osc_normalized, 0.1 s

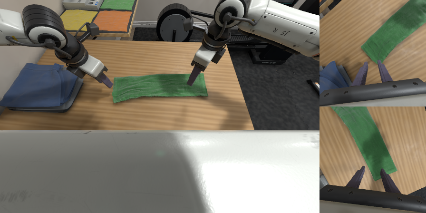R 474 -146 931, 10 5 -99, 83 -55 6, 59. L 450 229 927, 24 -2 -97, -49 -87 -11, 37. Base. Head 0 63. Camera 133 0 1323, 45 0 -89, 0 -100 0

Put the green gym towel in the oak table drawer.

[0.027, 0.068, -0.014, 0.000, 0.029, -0.104, 0.05, 0.000, 0.000, 0.000, 0.000, 0.000, 0.000, 0.42, 0.000, 0.000, 0.000, 0.000, 0.000]
